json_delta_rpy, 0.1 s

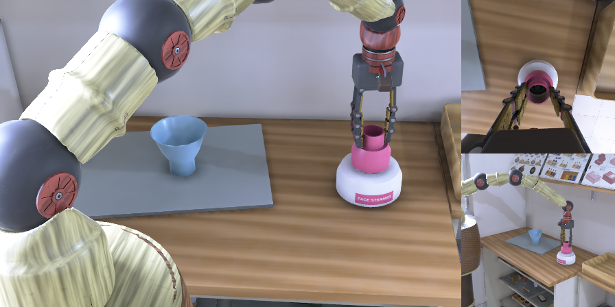R 728 -391 151, 0 -1 -100, 24 -97 1, 48. Base. Camera -568 -384 1013, 80 18 -58, 19 -98 -5

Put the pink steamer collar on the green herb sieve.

{"arm": {"rotation": {"roll": 0.0, "pitch": 0.1, "yaw": -11.2}, "grip": 0.30}}
